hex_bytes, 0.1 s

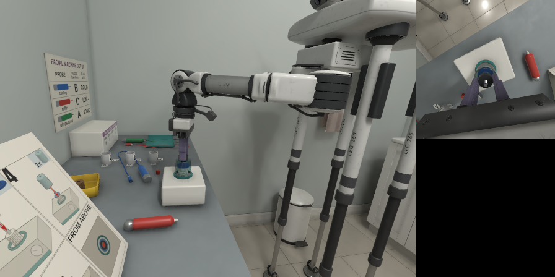R -66 224 614, 0 100 0, -6 0 -100, 30. Base. Camera 367, 1 26 96, 100 -5 0

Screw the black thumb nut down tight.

800800800800800800975800800800
